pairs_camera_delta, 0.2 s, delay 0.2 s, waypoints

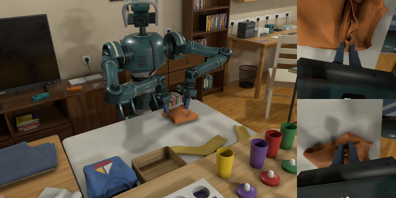R 107 71 1485, 23 84 48, -37 -38 85, 14. L 228 45 1524, -12 93 36, -36 -37 85, 14. Base. Camera 1496, -6 -90 -42

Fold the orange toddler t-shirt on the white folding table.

R: position x=-2 y=-2 z=+5 rotation rx=+1.0 ry=-1.1 rz=+0.3 | L: position x=-2 y=-2 z=+5 rotation rx=+1.5 ry=-0.3 rz=+0.4 | base forward=+0 left=+0 turn_left=+0.0
